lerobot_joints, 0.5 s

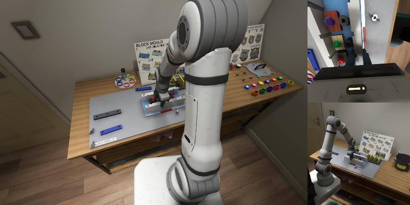R joints -7 20 125 0 35 85, 474 48 79, 0 0 -100, -98 -21 0, 22. Torso joints 452. Base. Camera 0 142 678, 63 -6 -77, -10 -99 0
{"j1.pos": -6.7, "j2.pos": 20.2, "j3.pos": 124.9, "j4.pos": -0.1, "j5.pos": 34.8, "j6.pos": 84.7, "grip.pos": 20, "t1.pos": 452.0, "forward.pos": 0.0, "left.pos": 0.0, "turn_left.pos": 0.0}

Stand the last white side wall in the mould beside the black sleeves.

{"j1.pos": -6.7, "j2.pos": 20.2, "j3.pos": 125.0, "j4.pos": -0.1, "j5.pos": 34.7, "j6.pos": 84.6, "grip.pos": 33, "t1.pos": 452.0, "forward.pos": 0.1, "left.pos": 0.0, "turn_left.pos": 0.0}
